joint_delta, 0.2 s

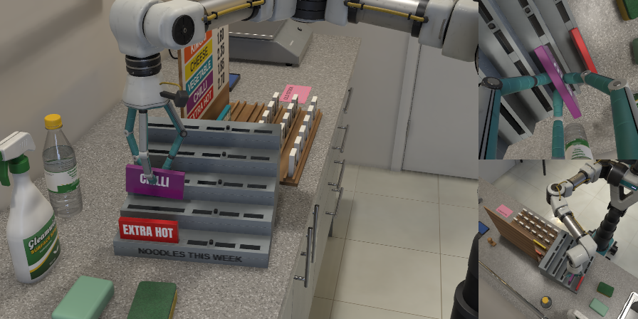R joints 97 16 -91 82 97 -91 28, 630 15 139, -3 2 -100, 78 63 -1, 17, tips 0 -15 199, 11 7 200, -14 7 199. Torso joints 403. Base. Camera 227 921 728, 22 -84 -49, -97 -26 0

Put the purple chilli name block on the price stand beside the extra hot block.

R484501493507483516506485t500502500i492496498m504500499 B500500500
